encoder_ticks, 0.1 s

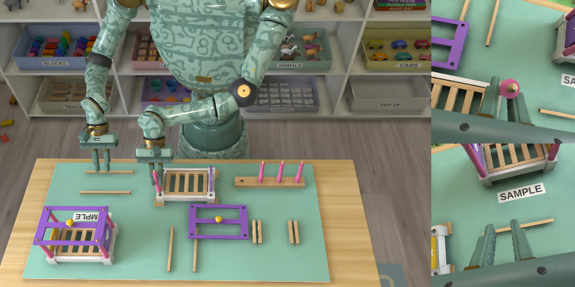R joints 15 30 -15 108 50 -87 -140, 509 -280 150, 57 9 -82, 14 -99 -1, 23. L joints 60 -11 -83 61 49 -96 -66, 526 -93 136, 55 8 -83, 14 -99 0, 13. Torso joints 382. Base. Camera 1188 224 1273, -59 -11 -80, -15 99 -2
2214,2395,1877,3281,2622,1059,456,23,2731,1925,1099,2748,2602,954,1297,13,382,0,0,2048

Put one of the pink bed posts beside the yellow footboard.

2214,2395,1877,3281,2622,1059,456,23,2729,1923,1094,2737,2596,966,1293,0,382,0,0,2048
